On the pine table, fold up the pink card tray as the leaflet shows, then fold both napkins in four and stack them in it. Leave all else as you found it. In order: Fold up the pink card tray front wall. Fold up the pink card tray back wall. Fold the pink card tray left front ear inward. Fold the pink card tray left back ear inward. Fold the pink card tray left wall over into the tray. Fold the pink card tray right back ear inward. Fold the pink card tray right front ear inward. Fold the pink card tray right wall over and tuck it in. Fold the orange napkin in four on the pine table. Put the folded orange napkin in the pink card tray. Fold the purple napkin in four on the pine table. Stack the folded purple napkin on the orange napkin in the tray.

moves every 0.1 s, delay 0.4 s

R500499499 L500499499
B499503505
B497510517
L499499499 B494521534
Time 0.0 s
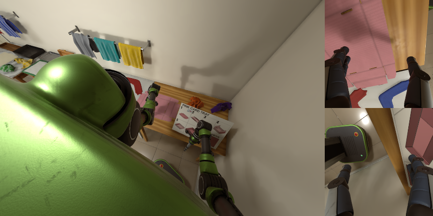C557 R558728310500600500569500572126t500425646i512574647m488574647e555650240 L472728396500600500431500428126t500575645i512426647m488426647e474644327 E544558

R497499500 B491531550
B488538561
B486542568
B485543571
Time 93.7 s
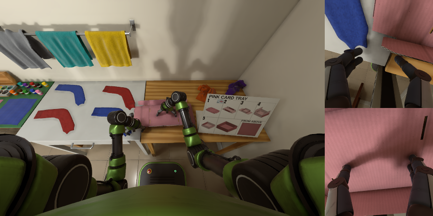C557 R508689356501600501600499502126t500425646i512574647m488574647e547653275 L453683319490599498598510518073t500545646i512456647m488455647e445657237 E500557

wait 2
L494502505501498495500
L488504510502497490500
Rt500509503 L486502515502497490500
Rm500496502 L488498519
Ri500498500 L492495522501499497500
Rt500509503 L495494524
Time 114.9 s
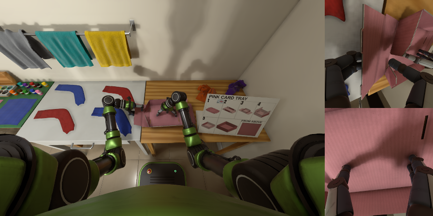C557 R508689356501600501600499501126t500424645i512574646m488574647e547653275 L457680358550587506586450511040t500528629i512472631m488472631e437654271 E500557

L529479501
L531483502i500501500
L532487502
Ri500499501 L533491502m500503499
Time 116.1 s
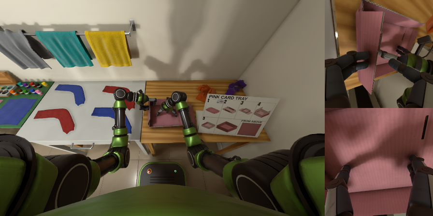C557 R508689356501600501600499501126t500425645i512575647m488574646e547653275 L482666360550587506586450511039t500529629i512472631m488472630e443653273 E500557

L499500500
L490500499
L479500499
Ri500498500 L470499498
Rm500499501 L464499498m500500501
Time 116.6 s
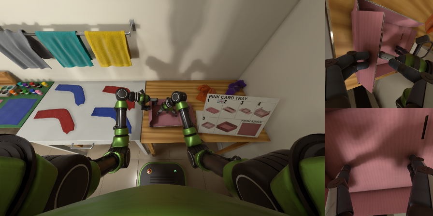C557 R508689356501600501600499501126t500425645i512574647m488574646e547653275 L483666360550587506586450511039t500528629i512472631m488473630e443654273 E500557

L458499497
R500508498t500500501 L452499497m500499500
R501500498 L448500497
R502492498499502498500 L447501497
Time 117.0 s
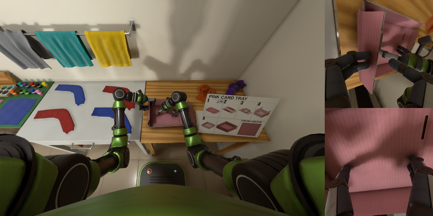C557 R508689356501600501600499501126t500424645i512574647m488574646e547653275 L476666359550586506586450511038t500529629i512472631m488474630e441653273 E500557

R503491498499508498500i500499501 L450502496500500497500m500499500
R505492499500515498500t500501499i500501500 L454503496501501494500
R506494499500521499500m500501499 L457505495501501491500
R507497499500524499500 L462507495501502490500
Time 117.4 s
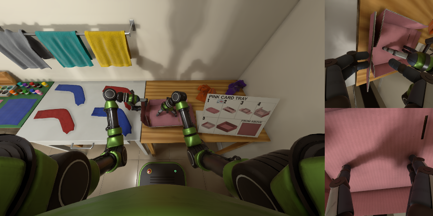C557 R508688356501600500600499501126t500424646i512573646m488573647e547653275 L462665359550586506586450511039t500529629i512472631m488473631e437653274 E500557

R507498500500525500500 L475513494501502490500
R508499501500525500500 L490519494501503489500t500501500i500499500
R508499501501525500500 L501524494501503489500
R508499501501525500500 L507526493501503489500
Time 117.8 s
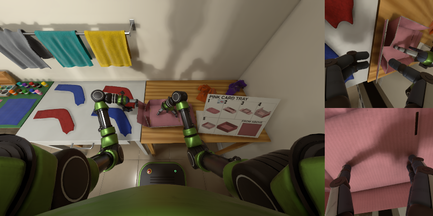C557 R510686355502600499599498485126t500425646i512573647m488573647e548653272 L447666357556583507582444510039t500529629i512472631m488472631e432652274 E500557

R507499500501525500500 L509527493501503489500
R507500500500525500500 L509526493501503490500
R507499501500525500500 L507519494501502493500
R507499501500525500500
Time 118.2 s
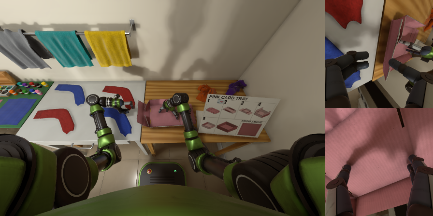C557 R512686356502600499591498459126t500425645i512574647m488574646e549654269 L443672356566575505575434507040t500529629i512472631m488472631e431652274 E500557

R507499501500524500500
R507500500500523499500
R505503500501517499500
R503506500
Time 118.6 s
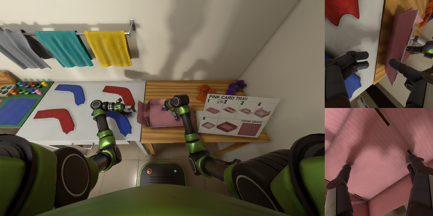C557 R514686356502600498576497435126t500425645i512574647m488574646e549655266 L446680354573568504568426504040t500529629i512472631m488472631e431652273 E500557

R502509500
R501510499500501500500
R501511499
R501511499
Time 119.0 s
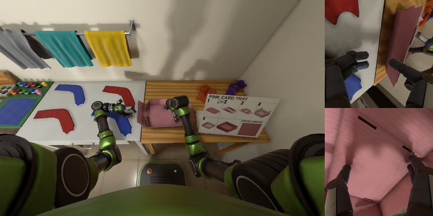C557 R516686357502600498559497420126t500425645i512574647m488574646e549655264 L446680354574567504567426504040t500529629i512472631m488472631e431652273 E500557

R501510498
Rt500500501 L500500500
hold
hold
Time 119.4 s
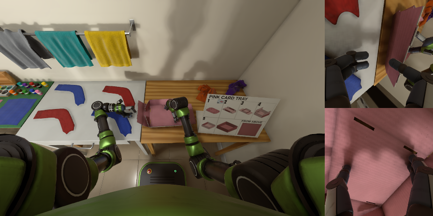C557 R516689357501600499558498418126t500425645i512574647m488574646e550655263 L446680354574567504567426504040t500529629i512472631m488472631e431652273 E500557

Rt500501501m500499501
hold
L503500500m500499500
Ri500499501 L509501501500500499500
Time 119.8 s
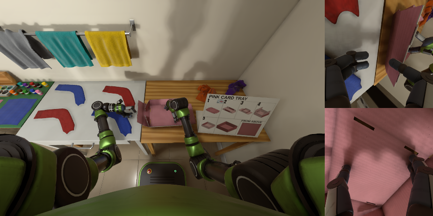C557 R516689358501600500558500418126t500425646i512574646m488575646e550656264 L446680354574567504567426504040t500529629i512472631m488472631e431652274 E500557

L514503501
Rt500500499m500498501 L517504501
L521499501500500499500
L524490502
L529482502
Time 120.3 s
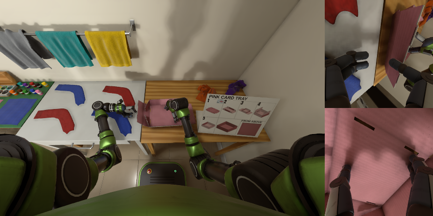C557 R516689358501600500558500418126t500425646i512575646m488575646e550656264 L448681355574567504567426504041t500529629i512472631m488472631e432652274 E500557

L534479502
Rm500497501 L537481501
L539485502
Rt500500501i500498501 L538490502t500501500
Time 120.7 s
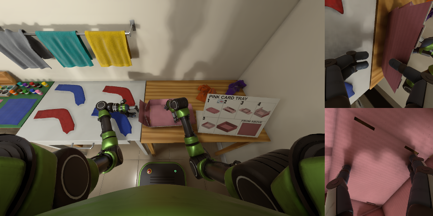C557 R516689358501600500558499418126t500425645i512575647m488575647e550656264 L455679355575567504566425504041t500529629i512472631m488471631e434653272 E500557

L537494502
L532499501t500503501i500499500m500499500
Ri500498500 L526502501500500499500
Rt500501500 L520505501t500504501i500498500m500498500
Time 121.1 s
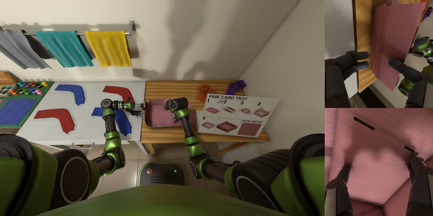C557 R516689358501600500558499418126t500425645i512574647m488574647e550656264 L466674356574567504567425504040t500529629i512472631m488471631e438654270 E500557

L517507501500500501500t500504501
L514508501500500506500t500504501
Rm500497501 L512508501500500512500
L510508501499500517500t500503501
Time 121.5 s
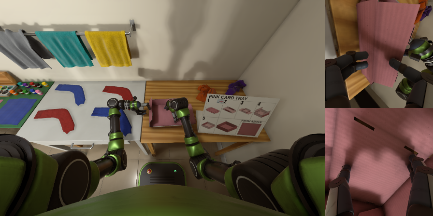C557 R516689358501600500558499418126t500424646i512574647m488574647e550656264 L475674356575566504566425504042t500530629i512471631m488471631e439654269 E500557

L508508500499500520500t500503501
Rt500501501i500498501 L506507500498500522500t500500501i500501500m500501500
L504508500499500522500
L503508500498500522500t500499500
